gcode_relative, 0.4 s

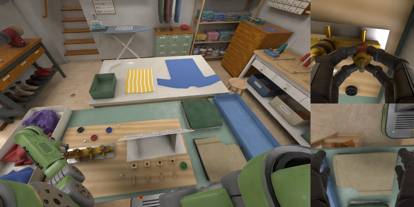R 106 -495 186, 0 0 -100, 0 100 0, 126, tips 18 -74 147, 18 74 147, -18 74 147, -18 -74 147. L 400 561 90, 0 0 -100, -13 99 0, 14, tips 19 14 146, 18 -16 146, -18 -12 146, -18 11 146. Base. Camera 111 -6 850, 64 -7 -76, -10 -99 0

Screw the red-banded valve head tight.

T2 G91 G1 X0.4 Y-0.5 Z-0.8 A0.0 B0.2 C-50.9 S0.0
